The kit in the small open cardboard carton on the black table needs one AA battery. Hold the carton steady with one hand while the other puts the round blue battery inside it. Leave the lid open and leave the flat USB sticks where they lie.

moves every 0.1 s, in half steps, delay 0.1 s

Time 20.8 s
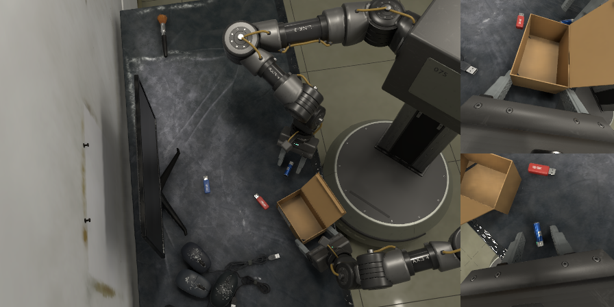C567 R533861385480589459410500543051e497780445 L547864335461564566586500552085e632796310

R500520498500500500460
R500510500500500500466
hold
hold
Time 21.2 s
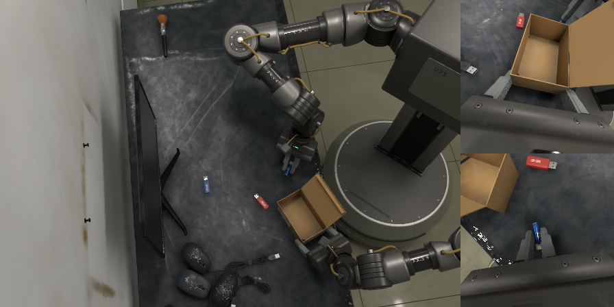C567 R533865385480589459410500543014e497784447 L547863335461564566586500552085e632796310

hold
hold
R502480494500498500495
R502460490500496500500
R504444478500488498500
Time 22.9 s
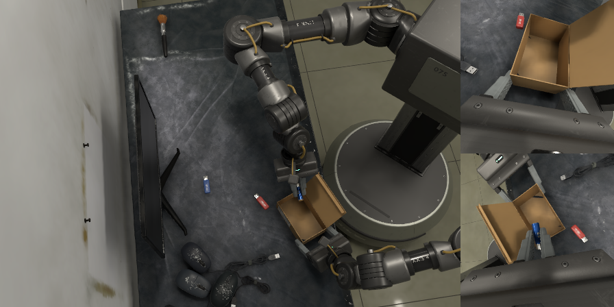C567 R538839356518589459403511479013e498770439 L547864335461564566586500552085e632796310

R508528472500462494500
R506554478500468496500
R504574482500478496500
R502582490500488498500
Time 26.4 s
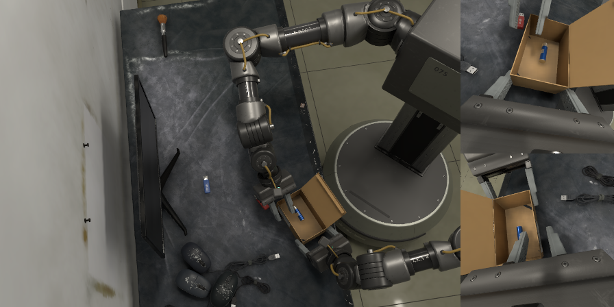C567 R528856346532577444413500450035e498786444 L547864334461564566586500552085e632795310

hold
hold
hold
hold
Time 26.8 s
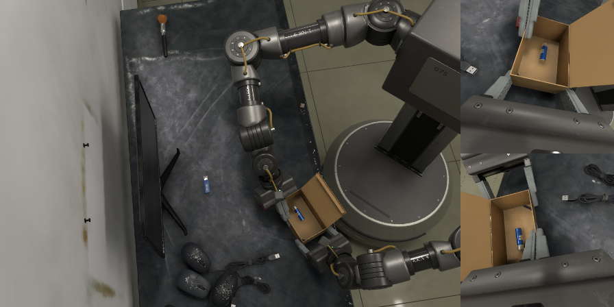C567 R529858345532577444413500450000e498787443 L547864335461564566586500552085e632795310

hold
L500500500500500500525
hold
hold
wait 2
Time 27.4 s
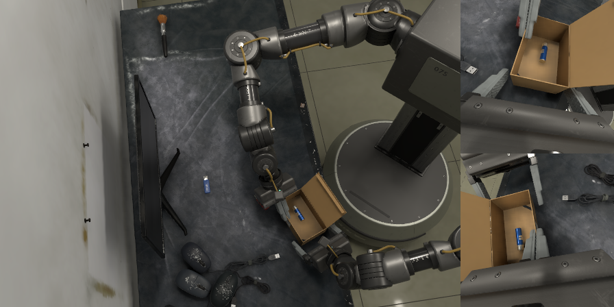C567 R529858345532577444413500450000e498787443 L547864335461564566586500552110e632795311

hold
L502494496
L508488488
R498494504 L514476478
R492484510 L520468468
R484474522500502500500 L522456460
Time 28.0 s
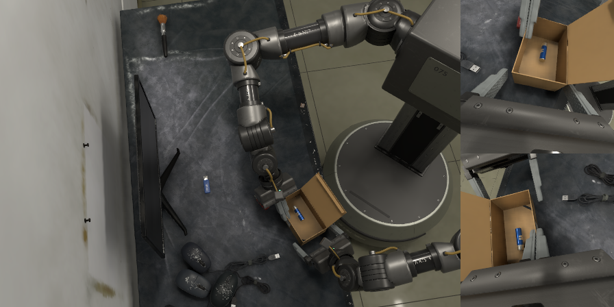C567 R529857345532577444413500450000e498787443 L548862333461564566586500552110e634794309

R474472534500504500500 L526444456
R464474550500508500500 L526436458
R454476562500512500500 L522432464e526462474
R450478576500520500500e500480590 L516438474500500500500e518468480
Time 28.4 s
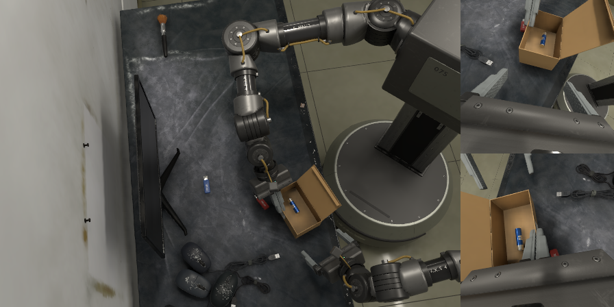C567 R524853351530577443412500453000e497784450 L553851324460564566586500552110e639787303

R446482588500528500500 L512446480
R446484594500534500500 L508460486
R450486594500538500500
R454488592500540498500
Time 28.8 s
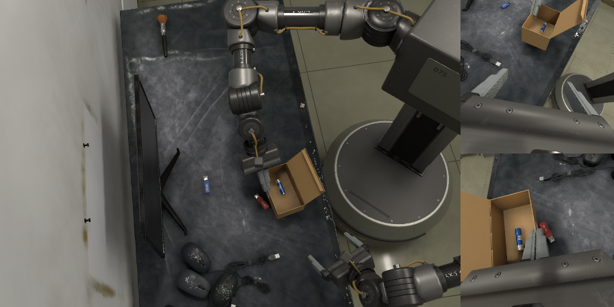C567 R513849367520577439405499469000e498781470 L556841320460564565585500552110e642781299

R454490592500540498500
R454492592500540500500 L500500500
R456492592500540500500
R458494592500540500500
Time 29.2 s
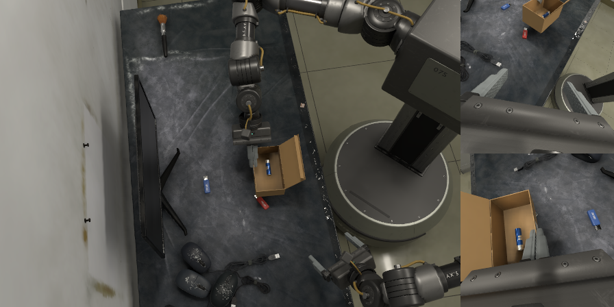C567 R504847384503577436400500495000e503779490 L556840320460564566586500552110e642781299

R458496592500540500500
R458498592500540500500
R460498590500540500500
R460498588500540500500
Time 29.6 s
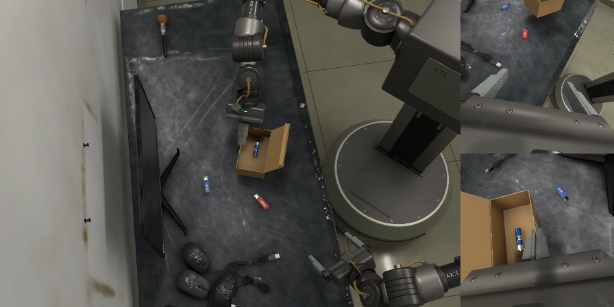C567 R495846402486576437403500522000e511776506 L556840320460564566586500552110e642781299

R460500586502540500500
R458502584500540500500
R458504580500540500500e536494544
R458504580500542500500
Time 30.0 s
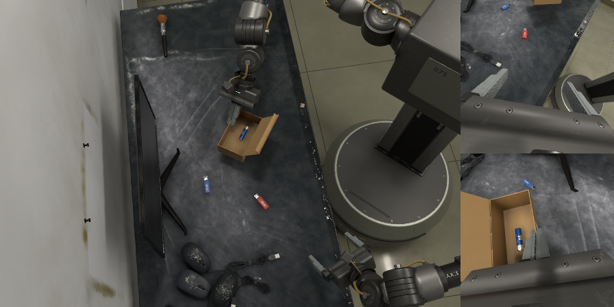C567 R487846419469577443412500547000e519773517 L556840320460564566586500552110e642781299

R458502574500540500500
R456506574500540500500
R450508572500540500500
R440510576502538500500
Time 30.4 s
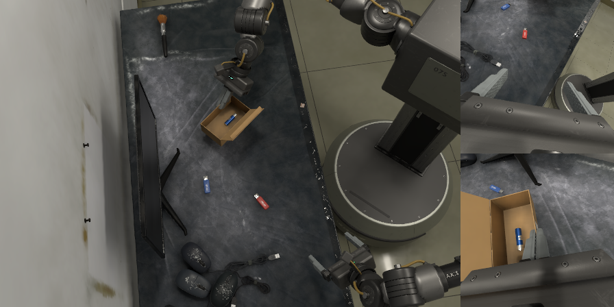C567 R478847434455576454428500570000e525772523 L556840320460564566586500552110e642781299

R428514578502534500500e508504510
R420518574500526500500
R420520564500516500500
R426520552
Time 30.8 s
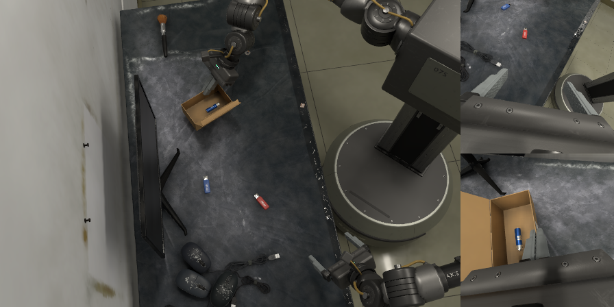C567 R465849448446577465446500584000e527772525 L556840320460564566586500552110e642781299

R434520540
R446522530500500502500
R458522520
R472520514
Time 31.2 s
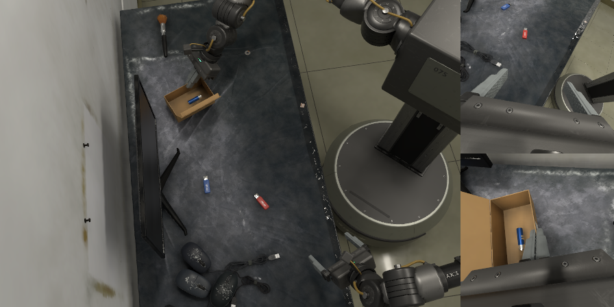C567 R451854457445577467448500585000e525772523 L556840320460564565586500552110e642781299

R484518506
R494512504
hold
hold
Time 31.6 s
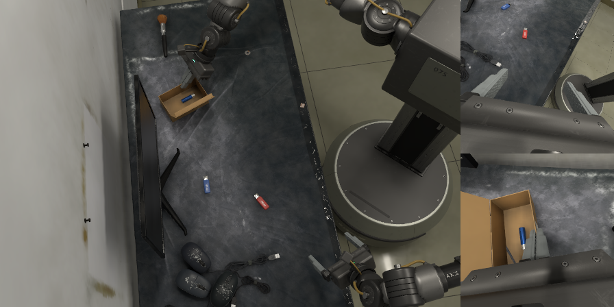C567 R447858458445577467448500585000e523773521 L556840320460564566586500552110e642781299

hold
R500500500500500500540
R500500500500500500540
R500500500500500500540
R500500498500500500540
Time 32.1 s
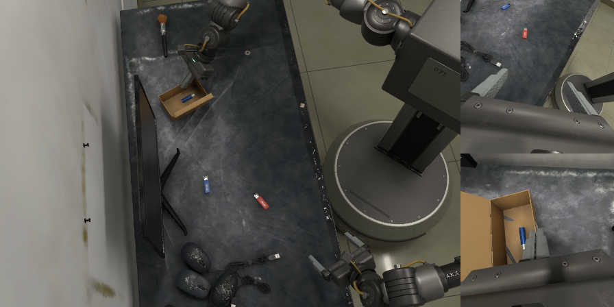C567 R447858459445577467448500586008e523773521 L556840320460564566586500552110e642781299

R500500498500500500528
hold
hold
hold
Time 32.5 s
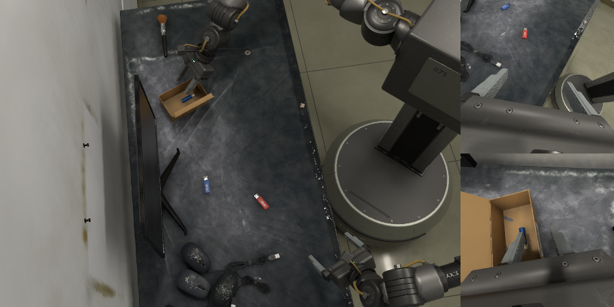C567 R447858459445577467448500586050e523773521 L556840320460564566586500552110e642781299

R502496502
R508484504
R518468510
R528450516
R538438514e544488538
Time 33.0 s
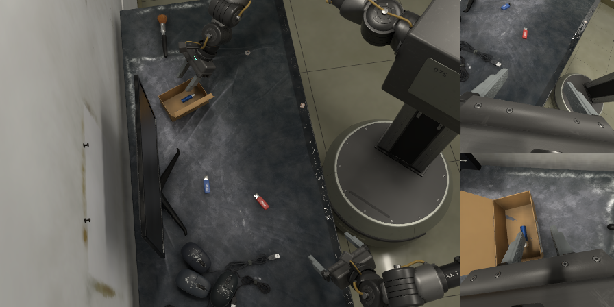C567 R449854460445577467448500586050e525772523 L556840320460564566586500552110e642781299

R556438496498500502500e542492536
R576448474e538494530
R590460454498500502500e528492520
R596466444e516494510
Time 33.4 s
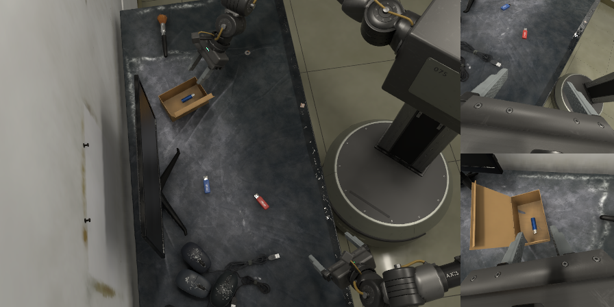C567 R461843458444576466448500586050e533770530 L556840320460564566586500552110e642781299

R594474438498498502500
R582484438
R536510448500500502500
R488532460 L500500500
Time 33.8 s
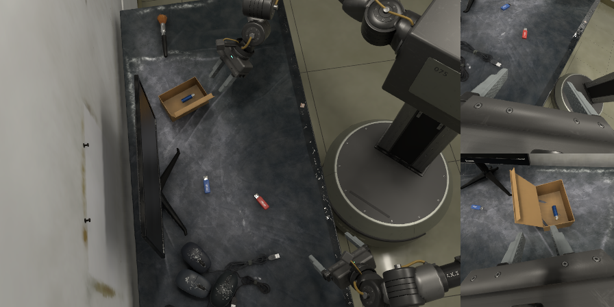C567 R478838447443574465448500585050e533769531 L556840320460564566586500552110e642781299

R462542474
R464536484
R476522490
R484512494
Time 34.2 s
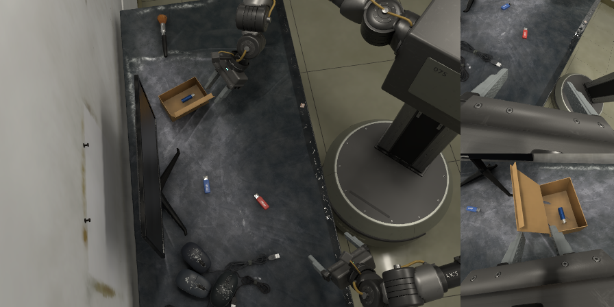C567 R472845442443574466448500586050e526771525 L555840320460564566586500552110e642781299

R488506502
R490502512
R490496518
R490492520
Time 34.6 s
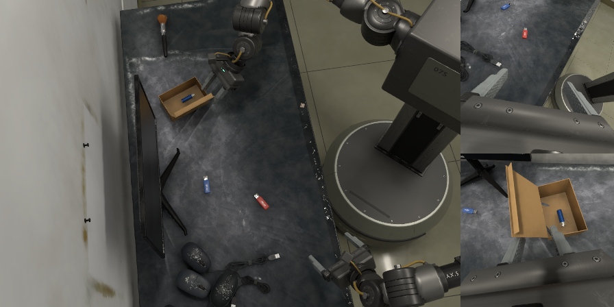C567 R470847443443574466448500586050e525771524 L556840320460564566586500552110e642781299

R490490516
R494492512
R496494506
R500496502
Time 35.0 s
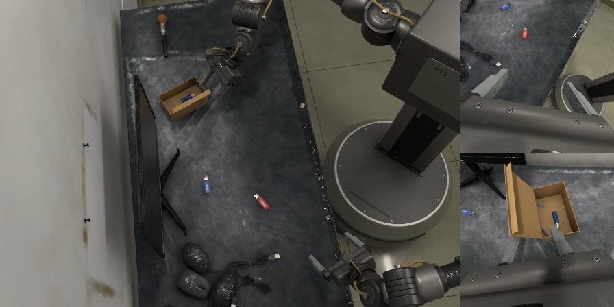C567 R468845446443574466448500586050e527770526 L556840320460564566586500552110e642781299

R508494496
R518486494
R528474502
R536460512e528494522
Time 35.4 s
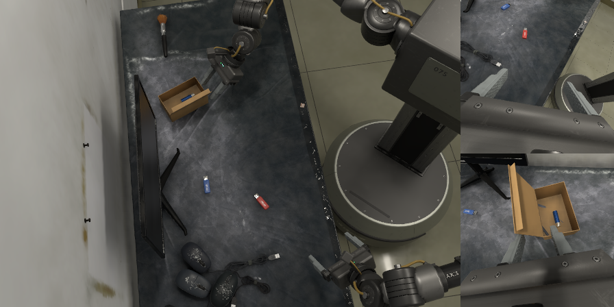C567 R470843445443574466448500586050e528770526 L556840320460564566586500552110e642781299

R544446522e538492530
R548436526e548490534
R546432526
R542436524
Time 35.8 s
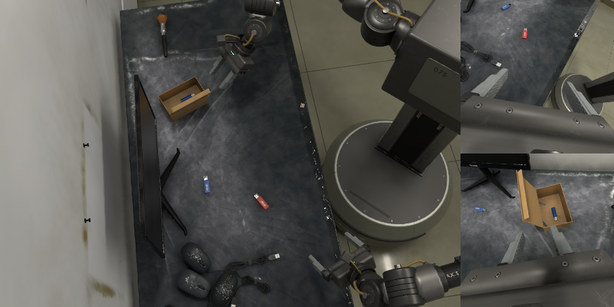C567 R479833450442574465448500586050e535768532 L556840320460564566586500552110e642781299

R534446520
R526456516
R516476508
R506490504
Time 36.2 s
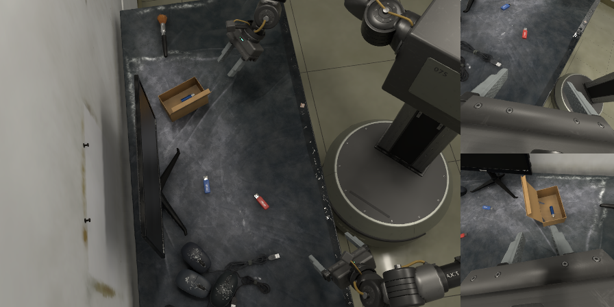C567 R485822454442574466448500586050e541764536 L556840320460564566586500552110e642781299

hold
hold
hold
hold
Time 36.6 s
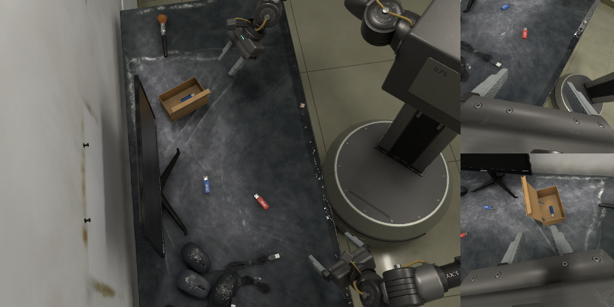C567 R485822454443574466448500586050e542764536 L556840320460564566586500552110e642781299

hold
hold
hold
hold
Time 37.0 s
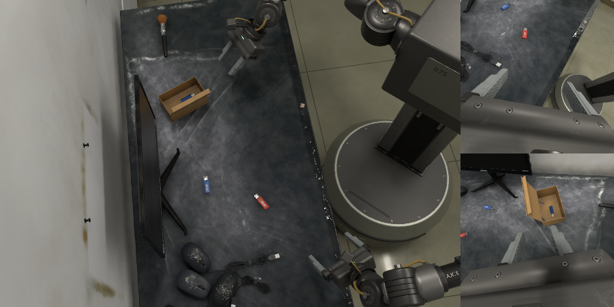C567 R485822454443574466448500586050e542764536 L556840320460564566586500552110e642781299

hold
hold
hold
hold
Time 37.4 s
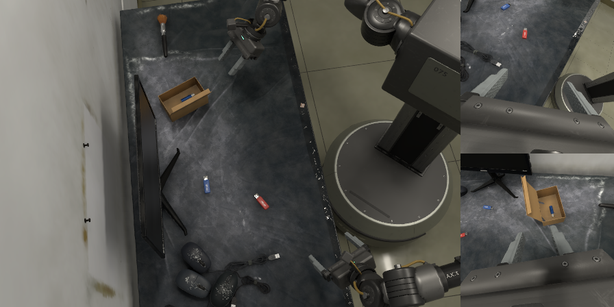C567 R485822454443574466448500586050e542764536 L556840320460564566586500552110e642781299

done
